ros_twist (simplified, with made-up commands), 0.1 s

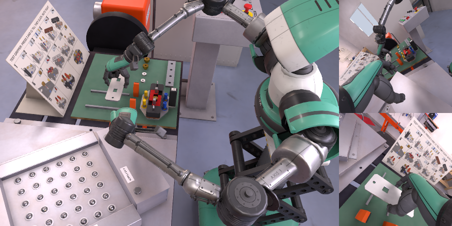R 649 -175 110, 0 0 -100, 100 -7 0, 34, tips 15 12 124, 15 78 125, 7 44 64, -10 41 58, -21 41 52. L 561 117 178, 1 -21 -98, -4 98 -21, 67, tips 15 -6 125, 24 -88 126, 6 -88 125, -10 -40 66, -21 -39 59. Base. Camera 480 752 951, -4 -68 -73, -100 -2 7

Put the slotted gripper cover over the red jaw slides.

right_twist: {linear: {x: -0.227, y: 0.006, z: 0.001}, angular: {x: 0.00, y: 0.00, z: 0.00}}
right_gripper: {position: 0.019}
right_thumb: {thumb_x: 0.000, thumb_y: 0.000, thumb_z: 0.000}
right_index: {index_x: 0.000, index_y: 0.000, index_z: 0.000}
right_middle: {middle_x: 0.000, middle_y: 0.000, middle_z: 0.000}
right_ring: {ring_x: 0.000, ring_y: 0.000, ring_z: 0.000}
right_little: {little_x: 0.000, little_y: 0.000, little_z: 0.000}
left_twist: {linear: {x: 0.000, y: 0.000, z: 0.000}, angular: {x: 0.00, y: 0.00, z: 0.00}}
left_gripper: {position: 0.068}
left_thumb: {thumb_x: 0.000, thumb_y: 0.000, thumb_z: 0.000}
left_index: {index_x: 0.000, index_y: 0.000, index_z: 0.000}
left_middle: {middle_x: 0.000, middle_y: 0.000, middle_z: 0.000}
left_ring: {ring_x: 0.000, ring_y: 0.000, ring_z: 0.000}
left_little: {little_x: 0.000, little_y: 0.000, little_z: 0.000}
cmd_vel: {linear: {x: 0.000, y: 0.000}, angular: {z: 0.00}}
